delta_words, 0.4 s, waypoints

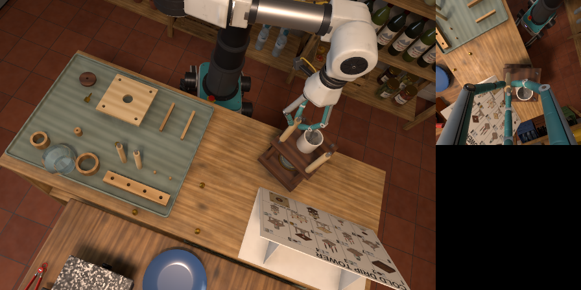R 323 724 390, 1 100 0, 97 -1 24, 14, tips 0 -13 200, 12 7 200, -12 7 200. Base. Camera 1037, 13 91 39, 99 -15 0

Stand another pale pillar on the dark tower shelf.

R down 5 tipaway 0 close 14t500506498i493496497m507496497 B500500500
